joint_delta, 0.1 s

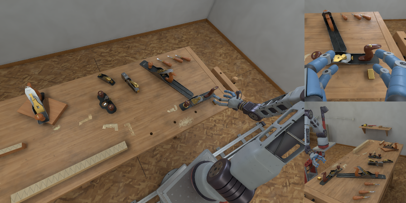R joints 80 40 123 -82 -51 110, 467 -481 170, 81 -15 -57, -18 -98 0, 86, tips 18 -51 147, 18 51 147, -18 49 147, -18 -49 147. Torso joints 555. Base. Camera 431 279 948, 32 -37 -87, -61 -78 11

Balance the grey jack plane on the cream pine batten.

R501531480515479483501t500500500i500500500m500500500r500500500 B500500500
